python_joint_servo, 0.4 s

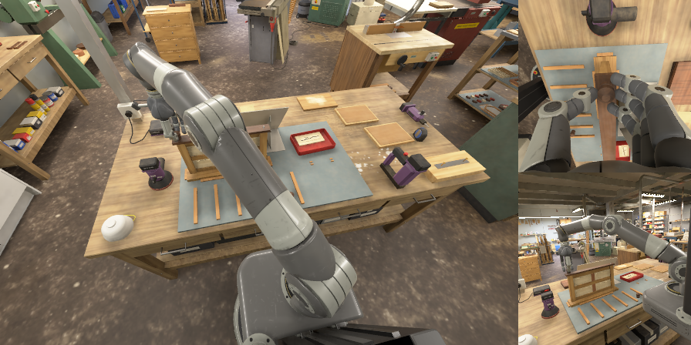R joints -32 51 -4 46 -27 100 3, 680 367 300, 0 0 -100, 100 -9 0, 27, tips 0 -24 176, 30 18 177, 0 27 179, -30 16 177. Torso joints 866. Base. Head -11 53. Camera 12 142 847, 59 -11 -80, -19 -98 0
arm.servo_j([-0.564, 0.894, -0.075, 0.798, -0.479, 1.748, 0.061])
arm.gripper.move(0.027)
arm.move_thumb(0.000, -0.024, 0.176)
arm.move_index(0.030, 0.018, 0.177)
arm.move_middle(0.000, 0.027, 0.179)
arm.move_ring(-0.030, 0.016, 0.177)
torso.move(0.866)
base.move(0.000, 0.000, 0.000)
head.move(-0.190, 0.930)

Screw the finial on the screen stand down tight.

arm.servo_j([-0.626, 0.911, -0.230, 0.780, -0.363, 1.765, 0.858])
arm.gripper.move(0.012)
arm.move_thumb(0.000, -0.016, 0.173)
arm.move_index(0.030, 0.017, 0.177)
arm.move_middle(0.000, 0.019, 0.177)
arm.move_ring(-0.030, 0.015, 0.177)
